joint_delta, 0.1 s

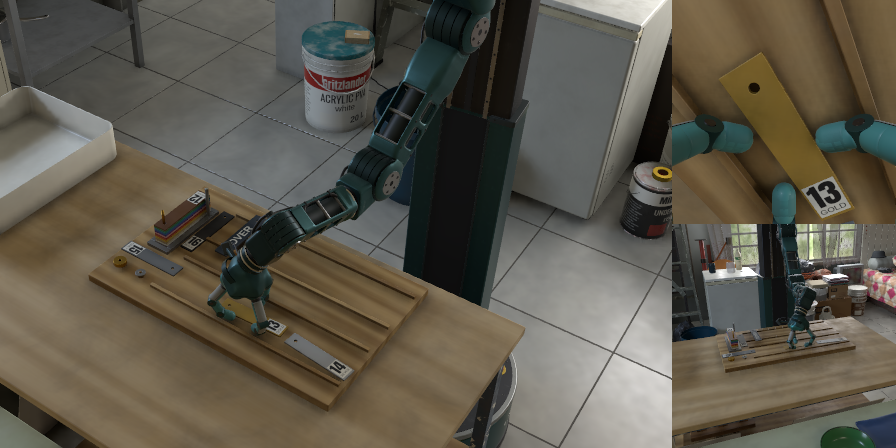R joints 14 38 61 -31 -73 -129, 595 -188 22, -1 0 -100, -45 89 0, 51, tips 0 -34 139, 30 17 139, -29 17 138. Torso joints 701. Base. Camera 1661 518 1326, -69 -34 -64, -46 89 3

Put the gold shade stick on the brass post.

R500500489498509507493t500504498i497498498m504497498 B500500500
